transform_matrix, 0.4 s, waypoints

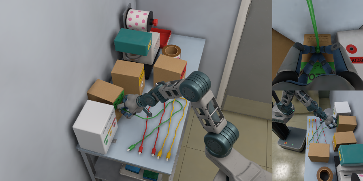R 760 -48 870, 70 10 -70, 40 77 51, 9, tips 0 -20 155, 21 0 155, 0 8 150, -8 0 150. Camera 108 650 2089, 41 -52 -75, -82 -57 -5
matrix: -0.589 0.397 0.704 0.760 0.635 0.766 0.100 -0.048 -0.499 0.506 -0.703 0.870; gripper: 0.009; thumb: 0.000 -0.020 0.155; index: 0.021 0.000 0.155; middle: 0.000 0.008 0.150; ring: -0.008 0.000 0.150

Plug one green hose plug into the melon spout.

matrix: -0.578 0.384 0.720 0.764 0.634 0.766 0.101 -0.046 -0.513 0.515 -0.687 0.870; gripper: 0.000; thumb: 0.000 0.009 0.136; index: -0.022 0.000 0.120; middle: 0.000 -0.020 0.125; ring: 0.020 0.000 0.125
